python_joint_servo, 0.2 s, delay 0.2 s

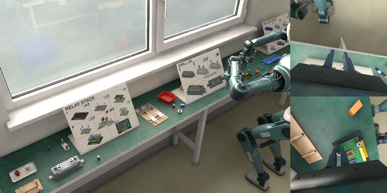R joints 101 29 -110 95 -81 75 166, 473 -108 47, 0 0 -100, -98 21 0, 12. L joints 123 84 -111 134 100 -96 46, 301 321 131, 0 0 -100, 6 100 0, 28. Torso joints 268. Base. Camera -556 1715 1229, 63 -48 -61, -61 -79 0
right.servo_j([1.765, 0.497, -1.919, 1.663, -1.420, 1.302, 2.903])
right.gripper.move(0.012)
left.servo_j([2.147, 1.468, -1.943, 2.343, 1.753, -1.682, 0.809])
left.gripper.move(0.028)
torso.move(0.268)
base.move(0.000, 0.000, 0.000)

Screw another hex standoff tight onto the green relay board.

right.servo_j([1.764, 0.497, -1.919, 1.664, -1.421, 1.301, 2.904])
right.gripper.move(0.027)
